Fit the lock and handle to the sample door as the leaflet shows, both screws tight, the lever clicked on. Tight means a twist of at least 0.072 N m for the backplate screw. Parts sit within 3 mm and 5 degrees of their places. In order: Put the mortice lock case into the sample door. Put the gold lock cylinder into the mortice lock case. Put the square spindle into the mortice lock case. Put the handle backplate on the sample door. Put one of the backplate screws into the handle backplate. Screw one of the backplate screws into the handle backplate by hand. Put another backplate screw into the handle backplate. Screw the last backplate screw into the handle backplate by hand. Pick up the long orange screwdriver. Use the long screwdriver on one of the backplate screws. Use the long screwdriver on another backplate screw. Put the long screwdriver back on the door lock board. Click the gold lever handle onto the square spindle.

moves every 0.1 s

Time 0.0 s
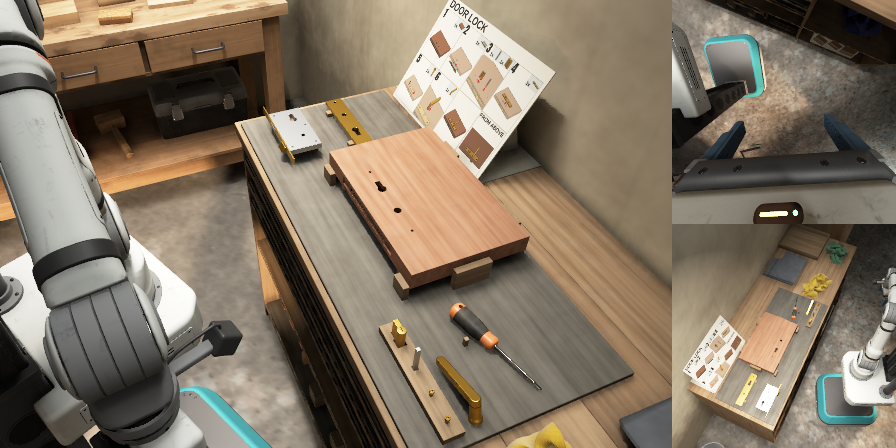C544 R459646312499600500573500432110e414558388

hold
R507500505499500498500
R517501513498501495500
R530502524497502492500
R539503532496503489500
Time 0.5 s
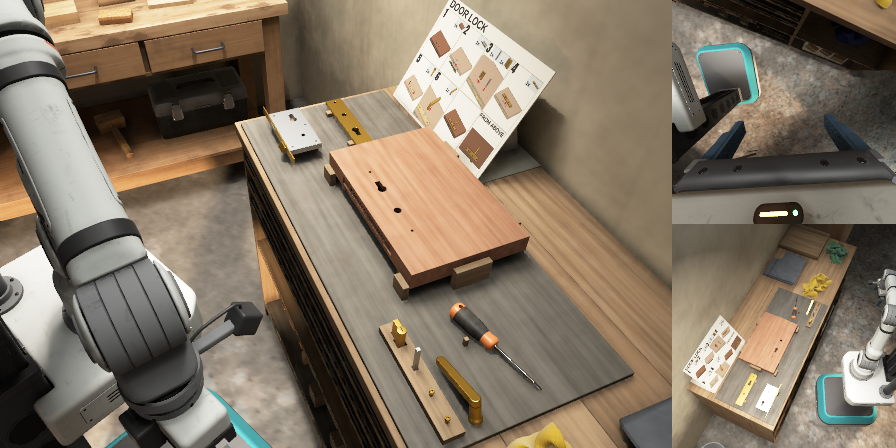C544 R467647319507600497572493431110e414557391

R545503537496503488500
R546502540496503487500
R546502541496503487500
R545502541496503487500
R544503542497502487500
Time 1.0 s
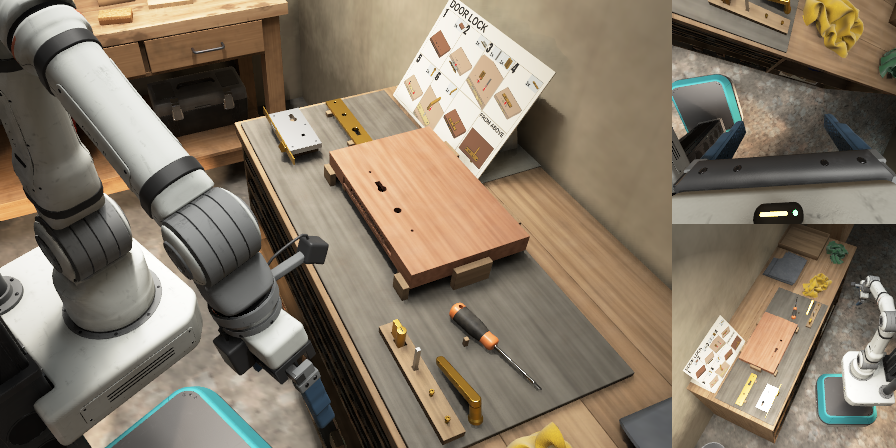C544 R489648338527595488564473428110e410556401

R543503543498502488500
R542503544499503488500
R541502545499503489460
R539503547500502490460
R538503548501502490460
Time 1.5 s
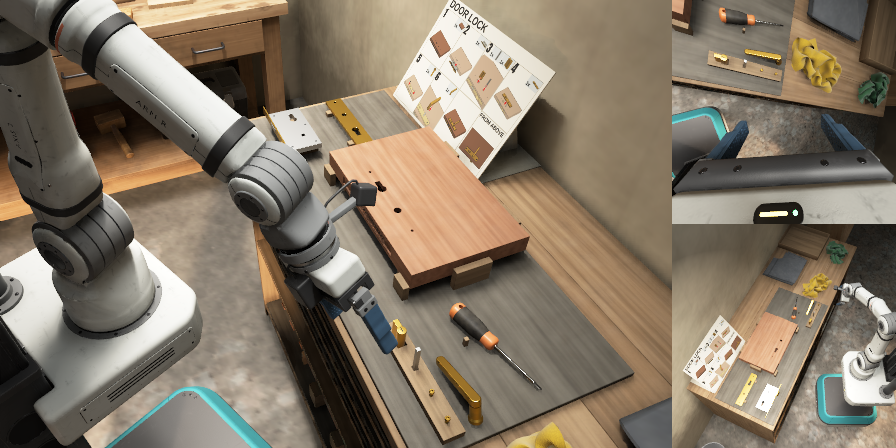C544 R509650360544589485555460426097e409556404

R535503550503502491460
R532503553504501493460
R527503555506501495461
R523503557508500496500
R518503559509500497500
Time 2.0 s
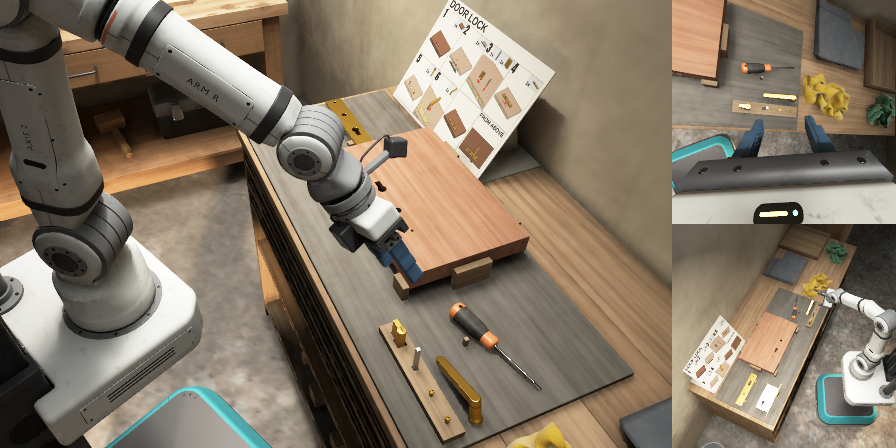C544 R522651384552585490549461422056e413556405

R515504561509500498500
R511504562509500499500
R508504562510500500500
R505504562510500500500
R502504562510500501500
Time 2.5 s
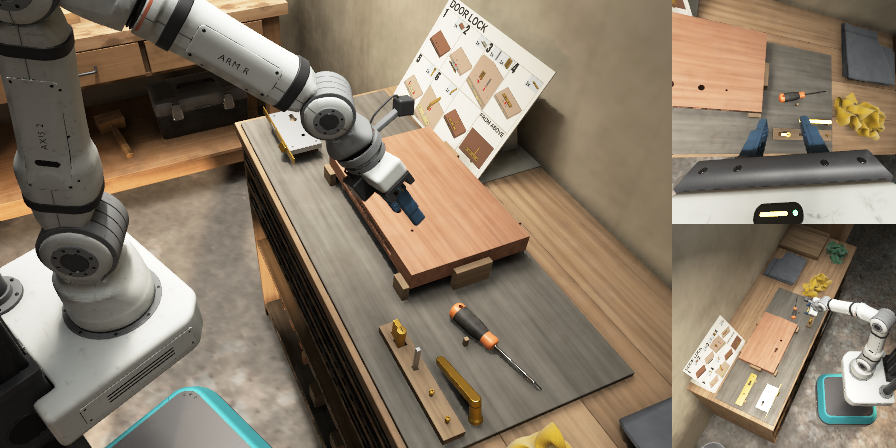C544 R528653417553585503548474416044e417556407

R499503562509499501500
R495503562509499501500
R492503562509500502500
R489504561509500503500
R486504560508500504500
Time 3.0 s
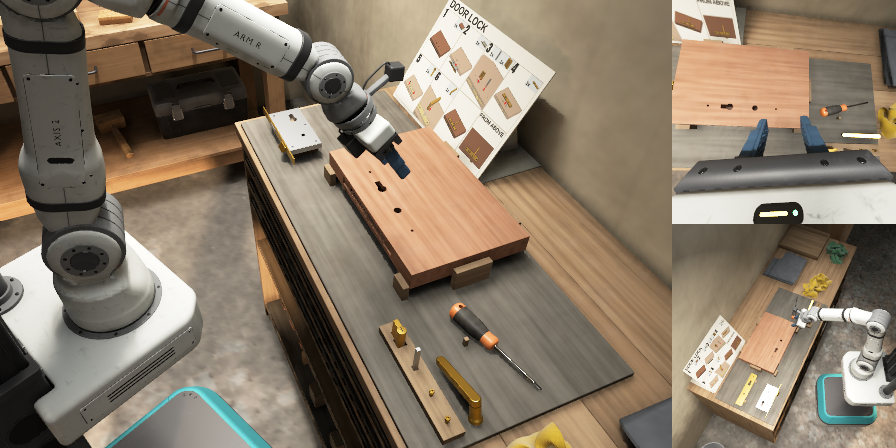C544 R524655448550585516548487413044e420557412

R482504559507501504500
R478504557505501505500
R475504556503501506500
R472504554502501507500
R470505553501501507500
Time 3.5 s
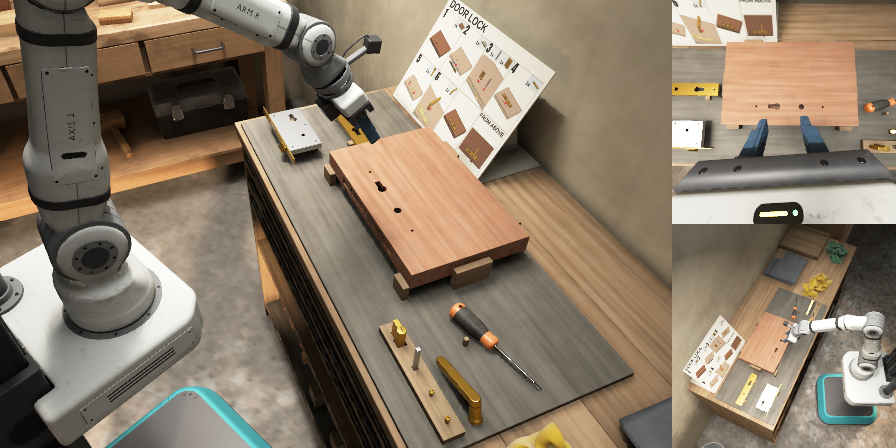C544 R513657475543588520547497412044e422558418

R467505551500502508500
R465505549499502508500
R463504547498502509500
R461504546497502509500
R460505545496502510500
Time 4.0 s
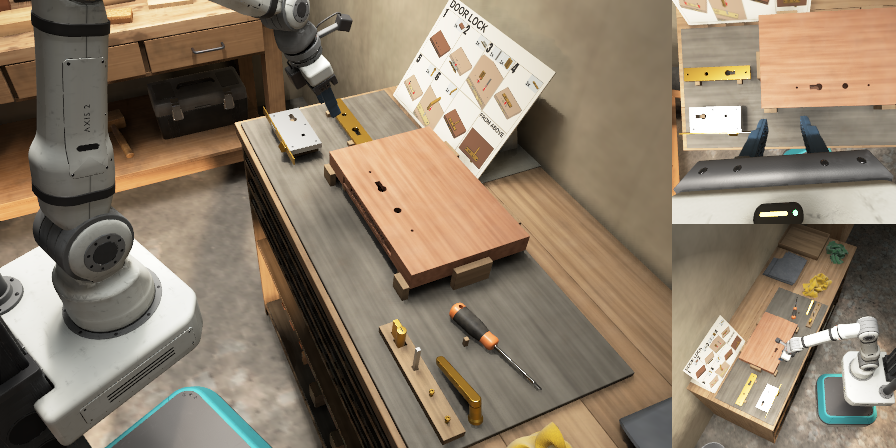C544 R495659499531594515543500410044e423560427

R459505545496502510500
R459505544496502510500
R458504544496502510500
R459504542496502510500
R461504541496502510500
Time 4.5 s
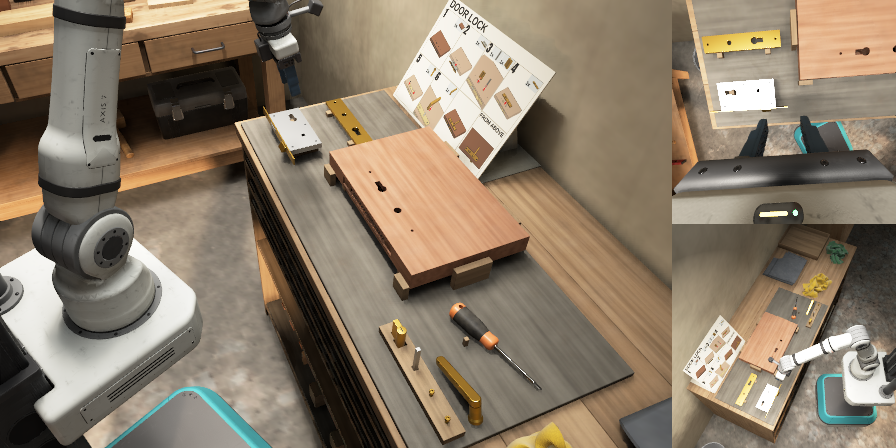C544 R474661521515599506539500408044e425564442

R468504534497502508500
R476504526498502506500
R486502514
R494501505
hold
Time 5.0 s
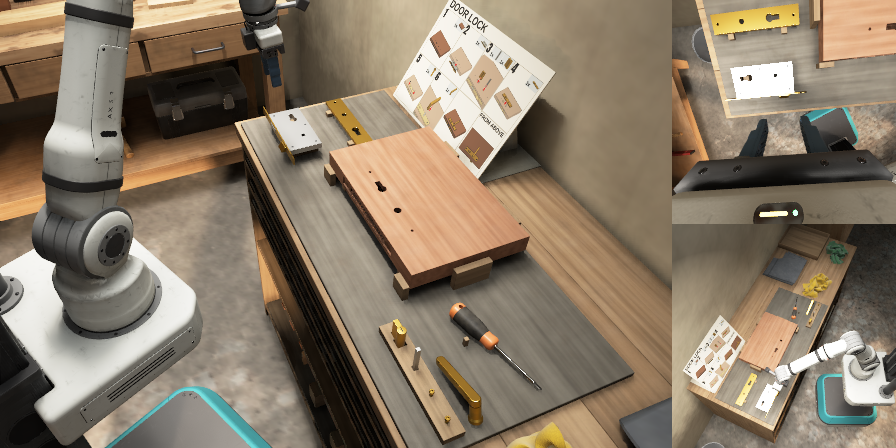C544 R466663530509600503537500407044e425568451

hold
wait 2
R500503500e501504501
R500509500e501510501
R500517500e501518501
R500522500e501522501
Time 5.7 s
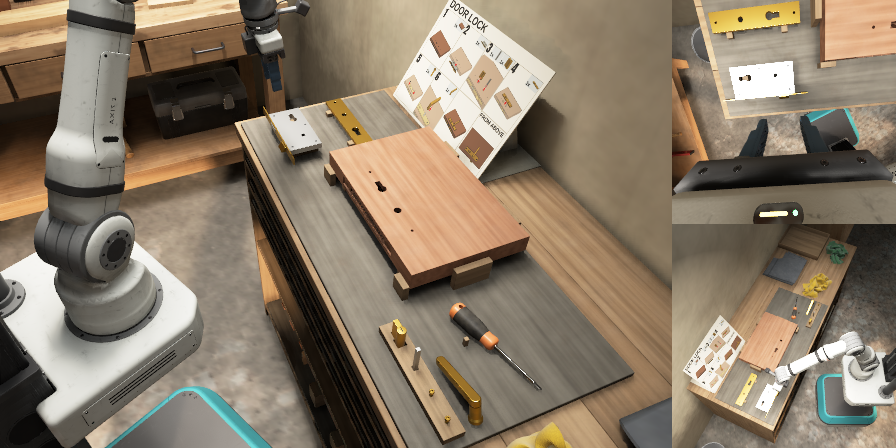C544 R466666530509600503537500407044e425571451

R500527500e501524502
R500527500e501524502
R500525500e501524501
R500524500e501524501
R500523500e501523501
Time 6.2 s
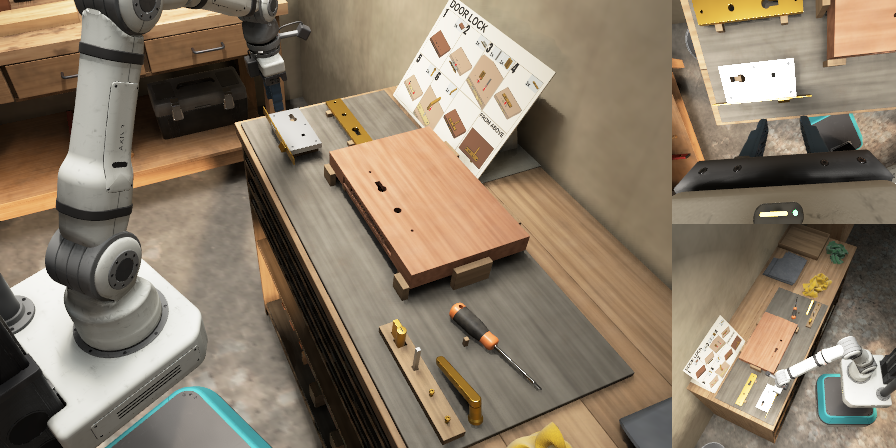C544 R466679530509600503537500407044e425583451

R500522500e500522500
R500521500e500522500
R500521499e500522500
R500521500e500522500
R500521500e500522500
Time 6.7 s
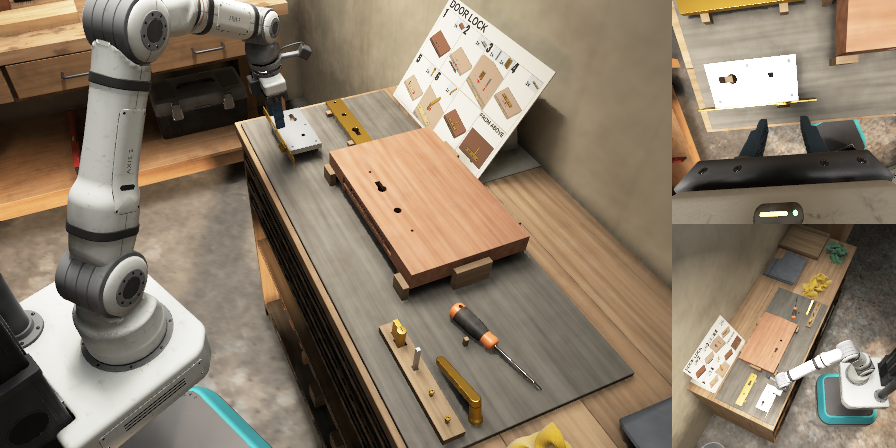C544 R466690530509600503537500407044e425594451

R500521500e500523500
R500522500e500523500
R500522500e500523500
R500519500e500522499
R500512500e499518498
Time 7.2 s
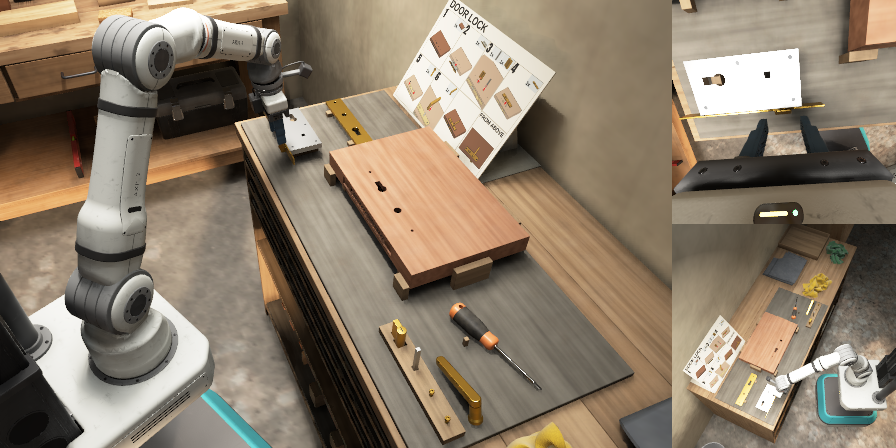C544 R466701530509600503537500407044e425606451

R500505499
hold
hold
hold
hold
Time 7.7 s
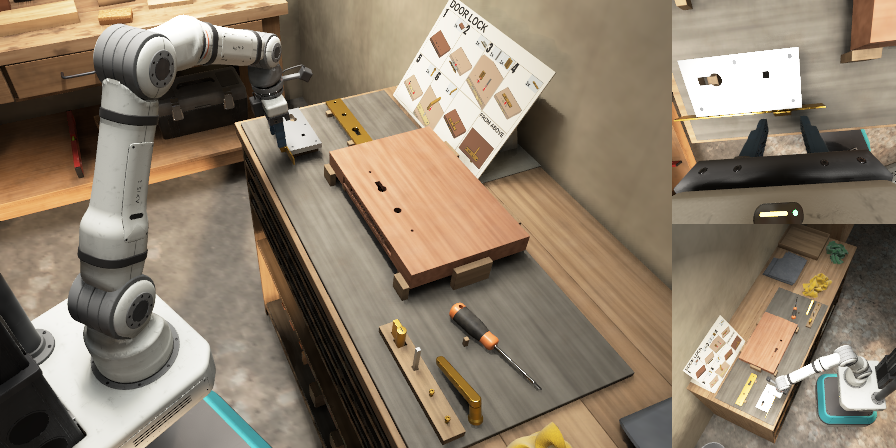C544 R466703530509600504537500407044e425608450

R499500500
R499505501499500501488
R498515501499499501500
R499522501
R500523501
R503517501
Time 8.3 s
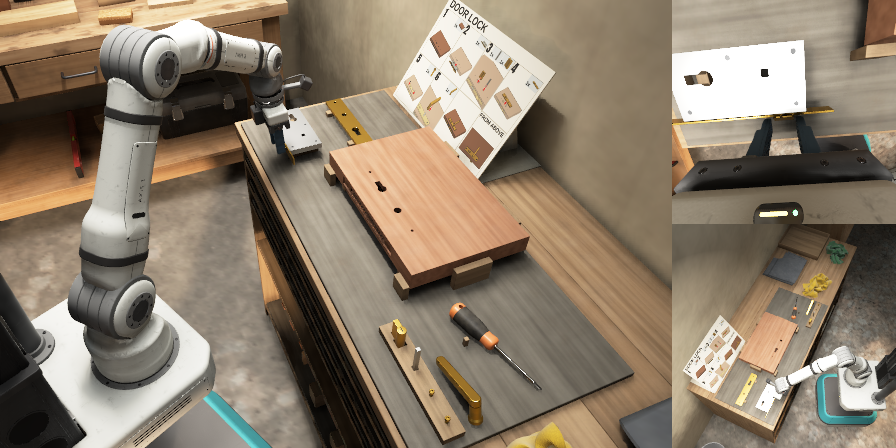C544 R465710530508600503538499408032e426610453

R504511502
R503505501
hold
hold
R500500500500500500467
hold
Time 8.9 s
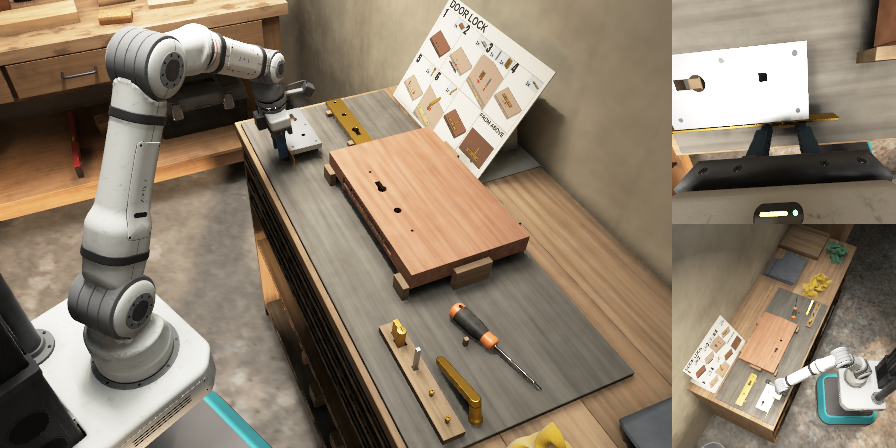C544 R466713531508600503538500408032e427611455

hold
hold
hold
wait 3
R499494500501500498500
R498488499502500496500
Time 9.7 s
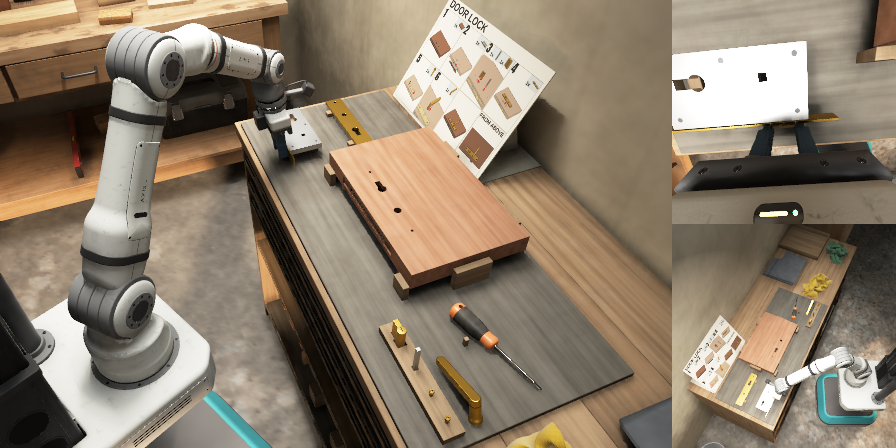C544 R466712531508600503538499408028e427611455

R497484499502500495500
R498485499503500495500
R499489500503500496500
R500493500
hold
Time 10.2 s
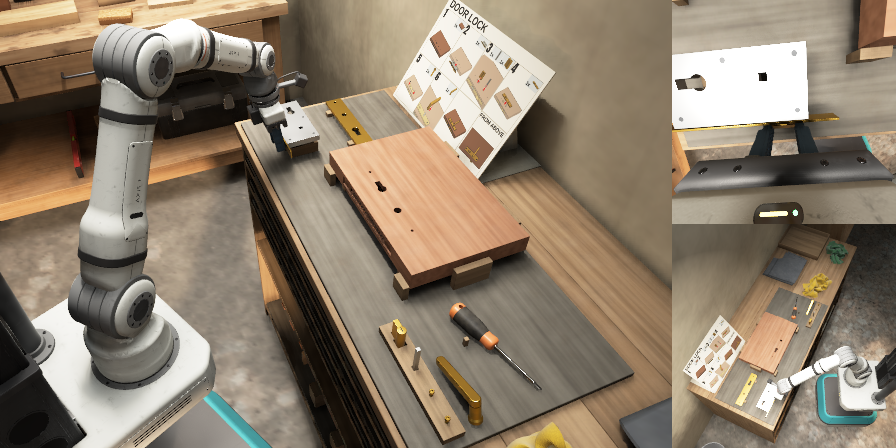C544 R465707530514599505538499408028e424608451

hold
hold
R498494492
R497491483
R498488472
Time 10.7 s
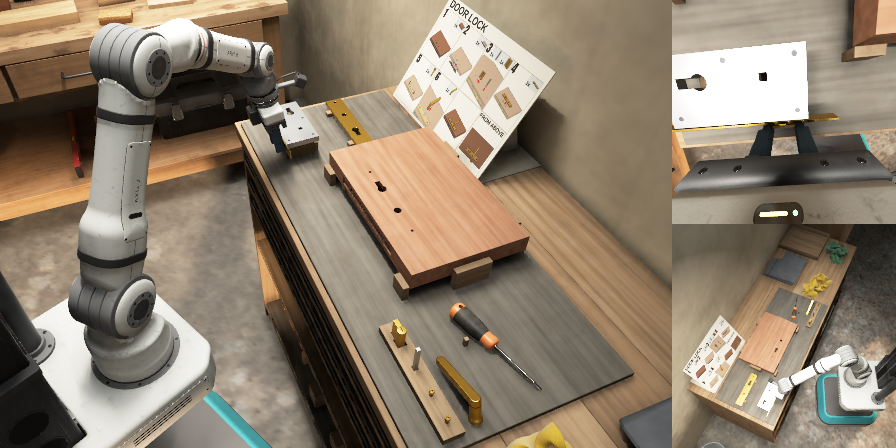C544 R465706528514599505538499408028e423607449

R500489465502500500500
R506490456
R510492449501500500500
R515494444
R518497443500500500500
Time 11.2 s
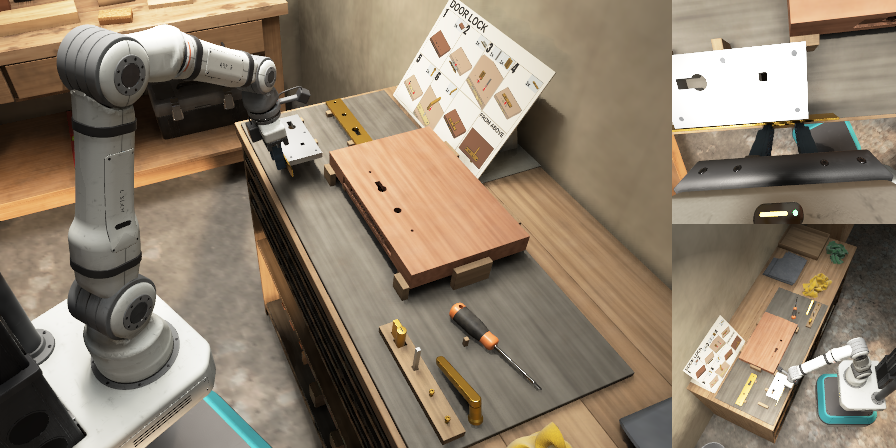C544 R468703505513599505538500408028e419600432

R520498443
R520498443501500500500
R520498443501500500500
R521499443
R524502445500500500500
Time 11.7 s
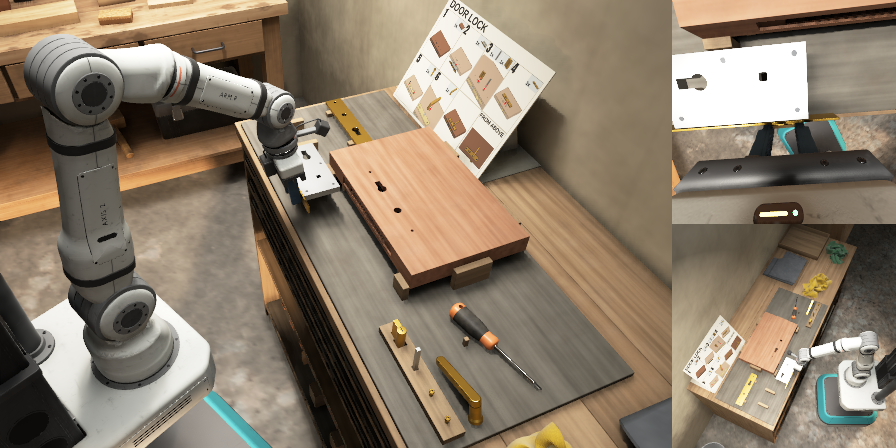C544 R477703479512599506539501408028e415597417

R527504447
R528506451500500500500
R527507456
R524508464
R521507471
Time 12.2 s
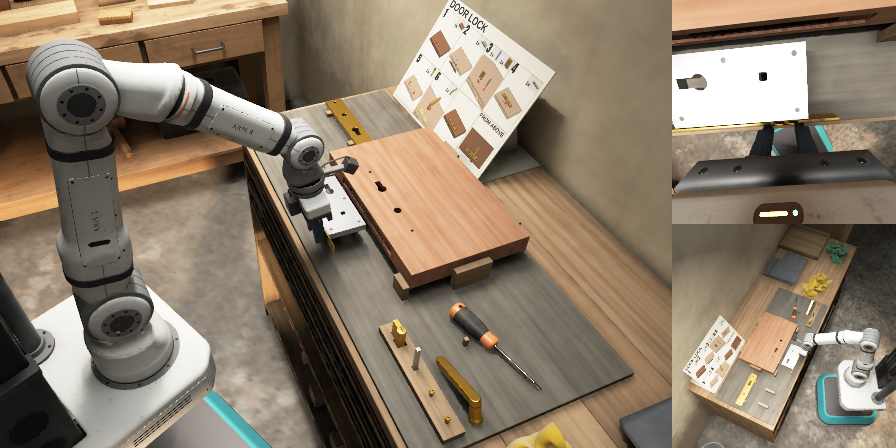C544 R491707453510599505539501408028e417597414

R517505480
R514503487
R508501494501500500500
hold
hold
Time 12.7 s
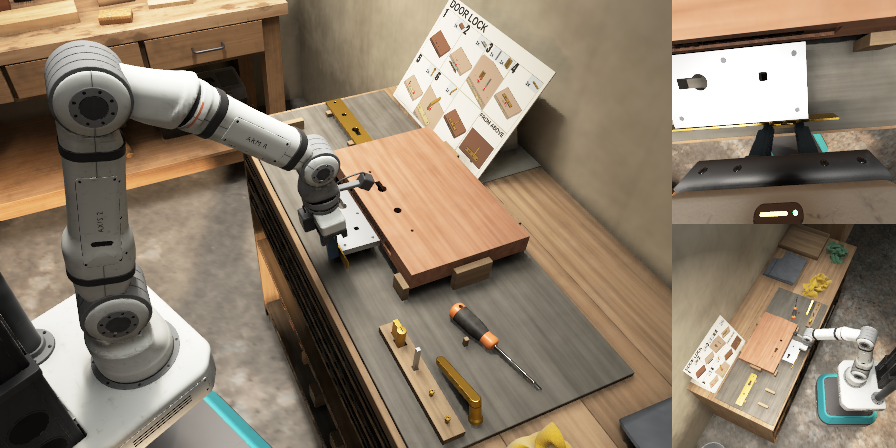C544 R496709447510599505538500408028e421597414

hold
hold
R502498502502500497500
R505498504503500496500
R507498504
R508499504
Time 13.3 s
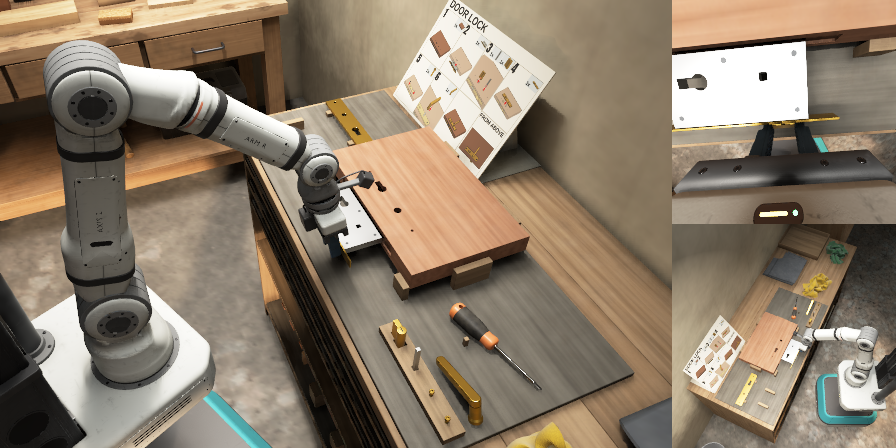C544 R497709448513599506539501408028e421597414

R509499504
R511498505
R516498507
R521498509
R523498510
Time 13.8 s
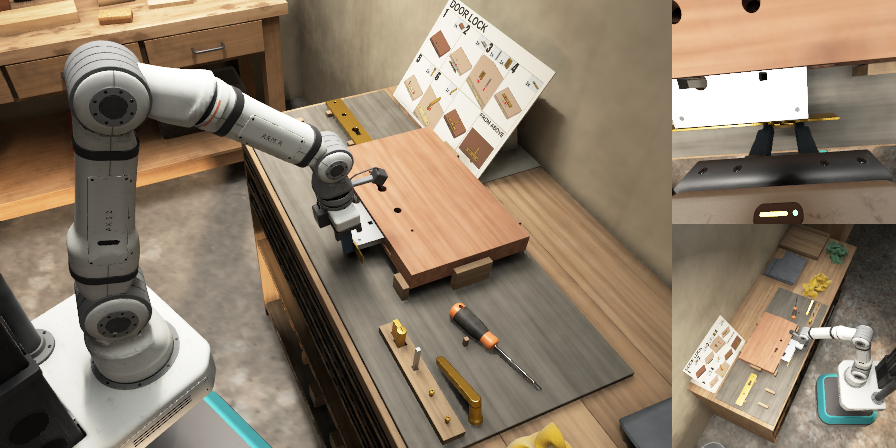C544 R505709451513599506539501408028e427599417

R524498510
R523498510
R521499509
R517499507
R512499505
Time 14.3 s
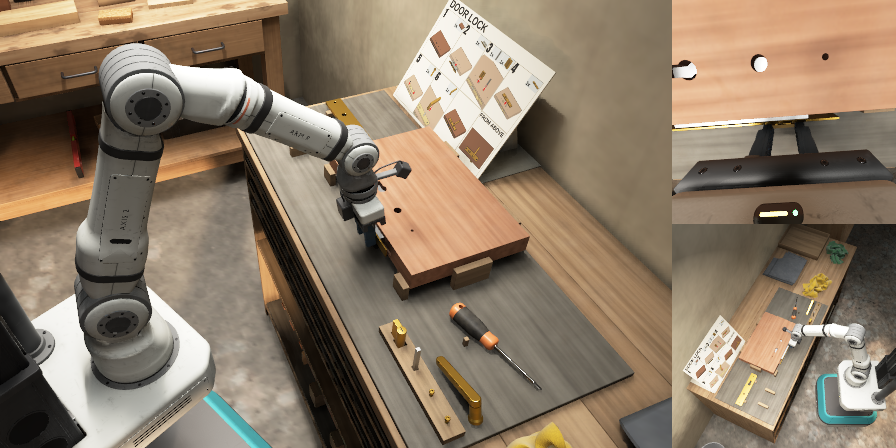C544 R516709455513599506538501408028e436602420

R507498503
hold
hold
R500500500500500500514
R500500500500500500509
hold
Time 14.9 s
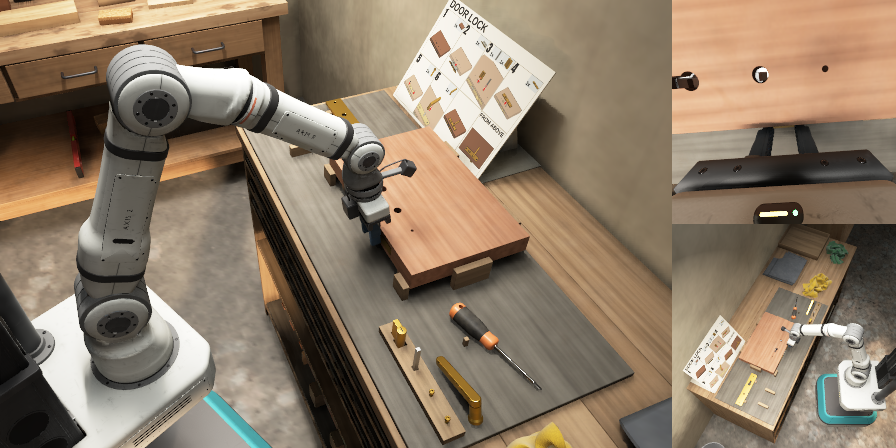C544 R517709456513599506539500408028e438602421

hold
hold
hold
R500500500500500500540
R500499500501500496540
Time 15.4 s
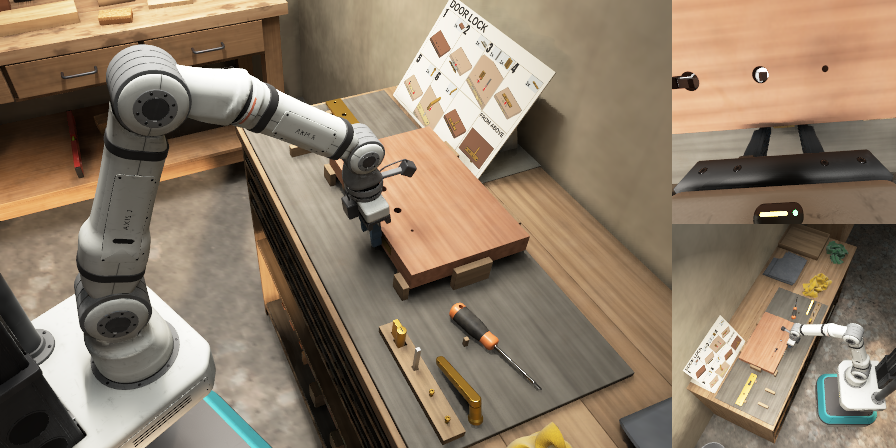C544 R517709456513599506539500408038e437602421

R499497500503500492540
R498495500505500488540
R498494499505501487540
R498495499504501488534
R499496500503500491500
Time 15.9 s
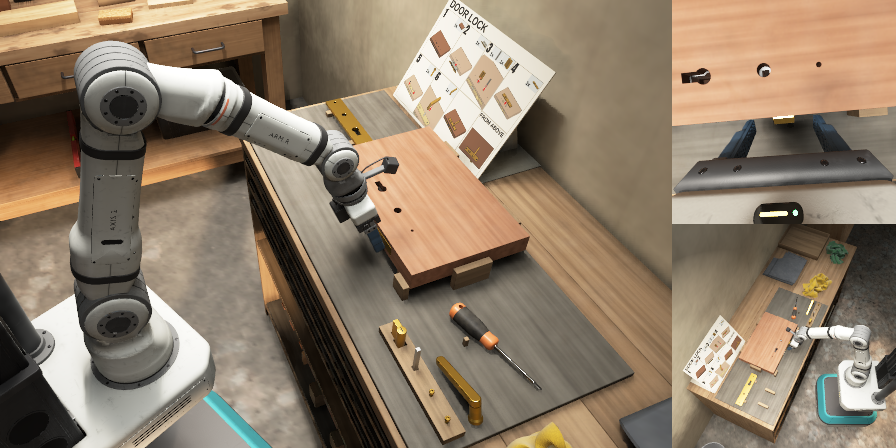C544 R517707456532594513538499407084e429599418

R502498501502500495500
R504499501501500498500
R504500501
hold
hold
R497489498
